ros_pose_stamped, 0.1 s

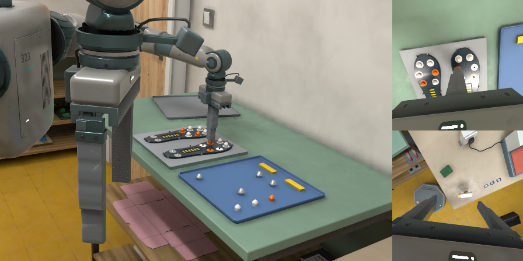R 394 -455 321, 0 0 -100, 0 -100 0, 128. L 519 490 43, -1 1 -100, 57 -82 -1, 0. Base. Camera 503 -920 595, -2 93 -36, 100 5 7
right_pose: {position: {x: 0.3936, y: -0.4555, z: 0.3209}, orientation: {x: -1.000, y: 0.000, z: 0.001, w: 0.001}}
right_gripper: {position: 0.1280}
left_pose: {position: {x: 0.5190, y: 0.4896, z: 0.0430}, orientation: {x: -0.954, y: -0.301, z: 0.002, w: 0.004}}
left_gripper: {position: 0.0000}
base: {forward: 0.0000, left: 0.0000, turn_left: 0.000}

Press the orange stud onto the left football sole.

right_pose: {position: {x: 0.3936, y: -0.4552, z: 0.3209}, orientation: {x: -1.000, y: 0.000, z: 0.001, w: 0.001}}
left_pose: {position: {x: 0.5192, y: 0.4890, z: 0.0425}, orientation: {x: -0.954, y: -0.301, z: 0.001, w: 0.002}}
base: {forward: -0.0001, left: 0.0001, turn_left: 0.000}
